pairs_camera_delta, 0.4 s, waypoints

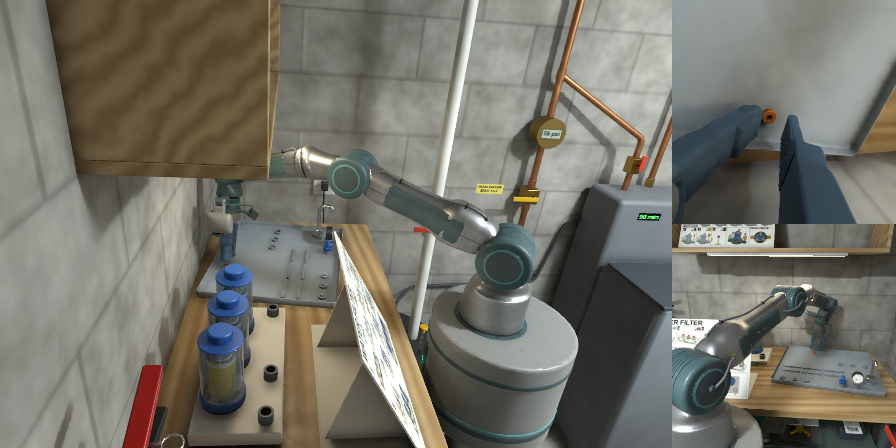R -320 96 1333, -9 98 18, -4 17 -98, 25. Base. Camera 720, 7 -90 -42

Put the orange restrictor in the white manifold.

position x=-3 y=+30 z=+14 rotation rx=+0.0 ry=+0.0 rz=-0.1 | base forward=+0 left=+0 turn_left=+0.0
